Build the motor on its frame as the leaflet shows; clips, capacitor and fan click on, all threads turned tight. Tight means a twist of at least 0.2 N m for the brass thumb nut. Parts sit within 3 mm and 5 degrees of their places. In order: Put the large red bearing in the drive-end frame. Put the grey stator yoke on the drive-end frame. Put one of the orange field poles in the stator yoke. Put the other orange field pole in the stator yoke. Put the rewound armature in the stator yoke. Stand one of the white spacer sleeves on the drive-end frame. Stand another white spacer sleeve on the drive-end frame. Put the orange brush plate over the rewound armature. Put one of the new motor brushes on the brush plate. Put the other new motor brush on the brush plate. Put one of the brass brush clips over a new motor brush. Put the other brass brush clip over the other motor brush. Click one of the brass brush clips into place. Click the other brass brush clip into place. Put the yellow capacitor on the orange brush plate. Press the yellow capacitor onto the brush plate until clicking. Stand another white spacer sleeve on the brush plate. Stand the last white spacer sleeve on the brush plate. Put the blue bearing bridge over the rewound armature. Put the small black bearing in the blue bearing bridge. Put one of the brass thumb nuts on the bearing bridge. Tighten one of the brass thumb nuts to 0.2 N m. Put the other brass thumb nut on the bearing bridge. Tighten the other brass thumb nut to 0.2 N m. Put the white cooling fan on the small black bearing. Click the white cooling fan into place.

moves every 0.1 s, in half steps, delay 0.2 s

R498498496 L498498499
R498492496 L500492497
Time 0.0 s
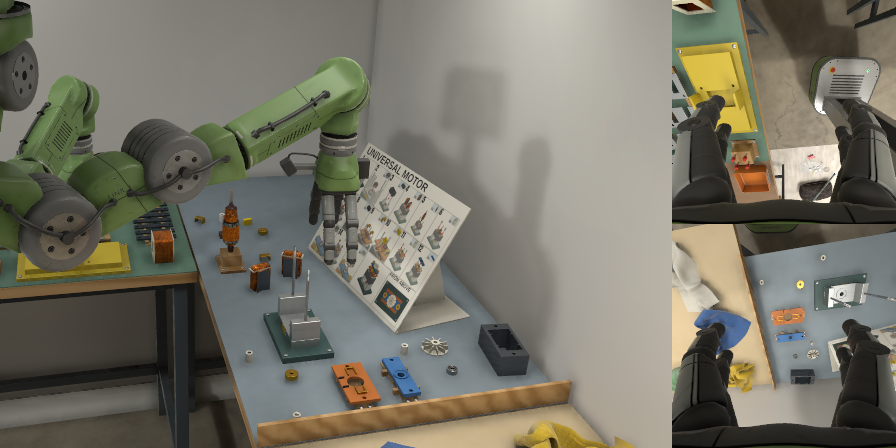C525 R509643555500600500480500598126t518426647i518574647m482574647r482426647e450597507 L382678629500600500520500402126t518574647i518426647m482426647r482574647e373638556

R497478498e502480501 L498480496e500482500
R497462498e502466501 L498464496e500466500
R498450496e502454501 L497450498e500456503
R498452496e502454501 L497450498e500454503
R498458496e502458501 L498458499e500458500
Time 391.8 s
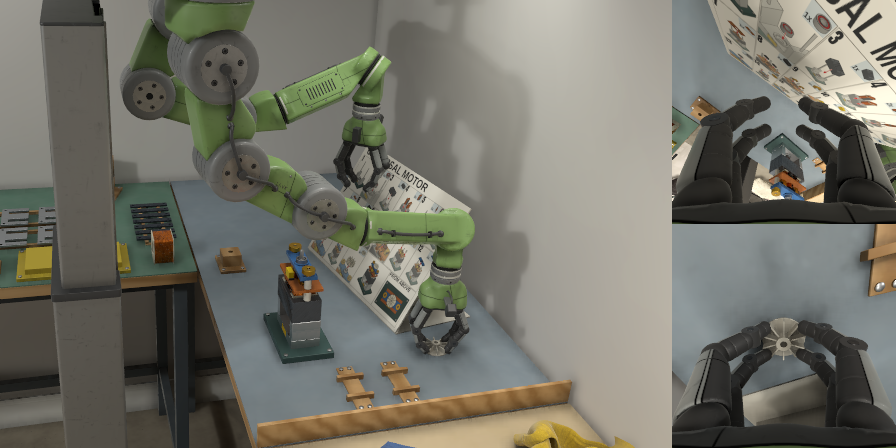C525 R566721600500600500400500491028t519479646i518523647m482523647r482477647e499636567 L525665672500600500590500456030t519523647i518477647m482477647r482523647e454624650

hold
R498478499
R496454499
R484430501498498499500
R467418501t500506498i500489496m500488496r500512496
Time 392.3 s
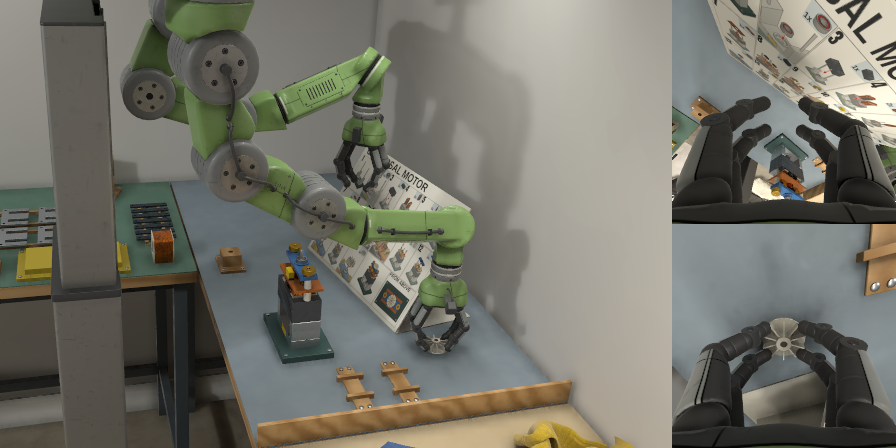C525 R566716600500600501400500491028t519479646i518523647m482523647r482477647e498635567 L525665672500600500590500456030t519523647i518477647m482477647r482523647e454624650

R447414501500496500500t500507498i500487496m500487496r500513496
R429420502500494503500t500508497i500486495m500486495r500515495
R416428503499492502500
R410434503499492502500
R408438504499492502500
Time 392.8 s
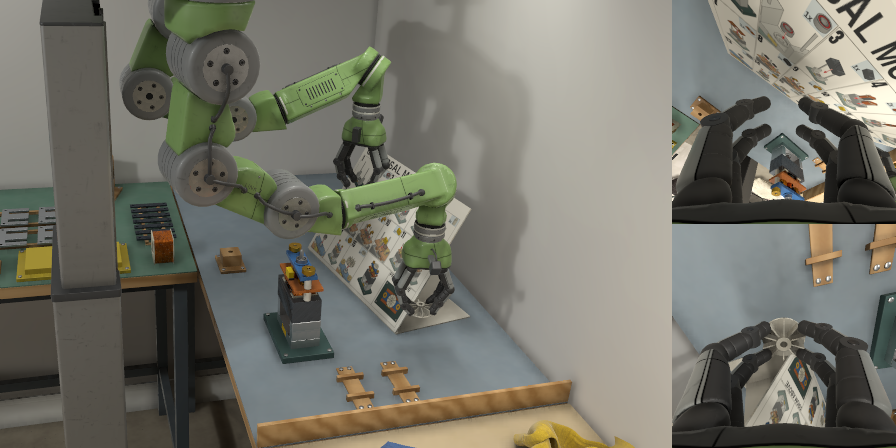C525 R551695600501600500401501486028t519479646i518523646m482523647r482477647e483634562 L525665672500600500590500456030t519523647i518477647m482477647r482523647e454623650

R408440504500492503500
R405442504500492503500
R405442504499492502500
R405442504498492503500
R406442503498492503500
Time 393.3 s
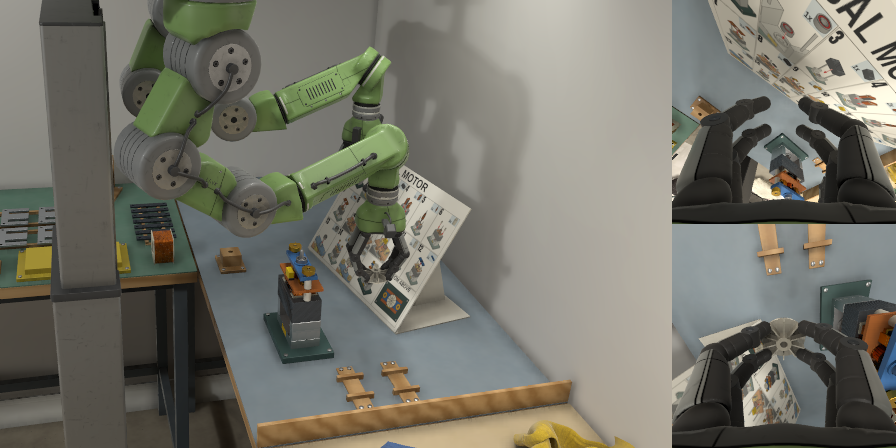C525 R527679602502600501402502479028t519479646i518523646m482523647r482477647e467630554 L525665672500600500590500456030t519523647i518477647m482477647r482523647e454623650

R405442504499492502500e464482468
R405444504500492503500e469490467
R409454502500492503500e475492469
R422468502499494502500e483492473
R449496502499496502500e490502483
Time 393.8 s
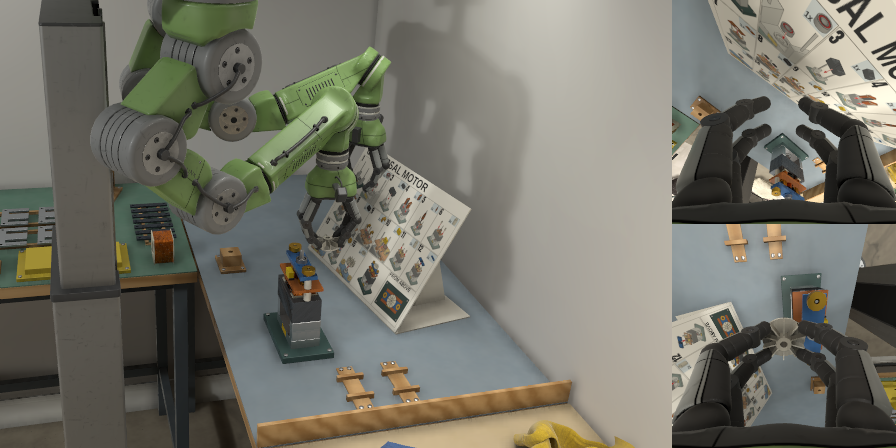C525 R503665603501600501404501472028t519479646i518523646m482523647r482477647e457626545 L525665672500600500590500456030t519523647i518477647m482477647r482523647e454624650

R476518499
R491520498t500507498i500488496m500488496r500512496
Rt500505499i500490497m500490497r500510497
hold
hold
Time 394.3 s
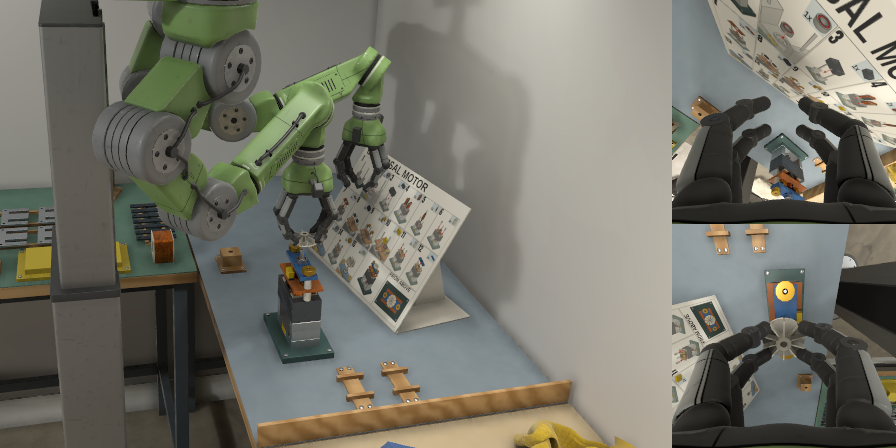C525 R497666603501600500404501471028t519479646i518523647m482523647r482477647e455628542 L525665672500600500590500456030t519523647i518477647m482477647r482523647e454624650

R495508496
R493516492499500502500
R495522494
R497524498
R498524499
